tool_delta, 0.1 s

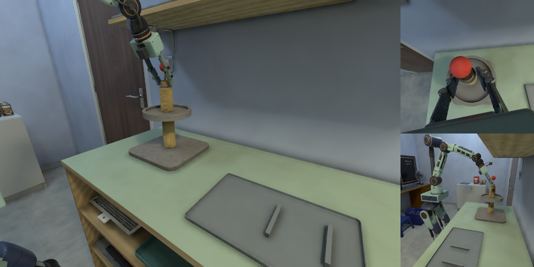R -155 54 805, 24 83 50, 91 -1 -42, 52. Base. Camera 1232, 0 35 94, 100 1 0

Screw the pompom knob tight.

R501502501527501464500
